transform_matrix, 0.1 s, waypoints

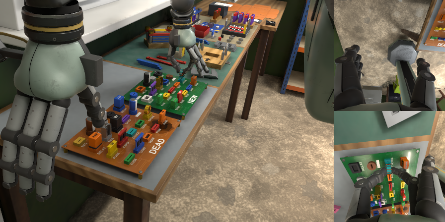R 461 -449 46, -11 1 -99, -99 4 11, 5, tips 0 -12 144, 23 84 143, 0 10 146, -23 78 145. L 399 269 216, 0 0 -100, 0 -100 0, 126, tips 0 76 145, 23 -74 147, 0 -74 147, -23 -74 147. Base. Camera 179 535 471, 27 -82 -51, -93 -36 8
right matrix: -0.037 -0.993 -0.112 0.461 -0.999 0.036 0.014 -0.449 -0.010 0.112 -0.994 0.046; gripper: 0.005; thumb: 0.000 -0.012 0.144; index: 0.023 0.084 0.143; middle: 0.000 0.010 0.146; ring: -0.023 0.078 0.145
left matrix: 1.000 0.001 -0.003 0.399 0.001 -1.000 0.001 0.269 -0.003 -0.001 -1.000 0.216; gripper: 0.126; thumb: 0.000 0.076 0.145; index: 0.023 -0.074 0.147; middle: 0.000 -0.074 0.147; ring: -0.023 -0.074 0.147
base: 0.000 0.000 0.000

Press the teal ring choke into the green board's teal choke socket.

right matrix: -0.029 -0.993 -0.110 0.461 -1.000 0.027 0.012 -0.449 -0.009 0.111 -0.994 0.040; gripper: 0.001; thumb: 0.000 0.018 0.125; index: 0.023 0.088 0.140; middle: 0.000 -0.032 0.115
left matrix: 1.000 0.001 -0.002 0.399 0.001 -1.000 0.000 0.270 -0.002 0.000 -1.000 0.216
